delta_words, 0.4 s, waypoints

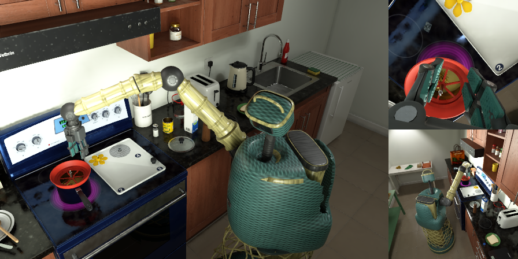R -545 1013 1261, 0 100 0, 96 0 -28, 46. Base. Camera 1224, 1 57 82, 100 -2 0

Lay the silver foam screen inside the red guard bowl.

R right 60 down 31 away 131 tipaway 0 B500500500
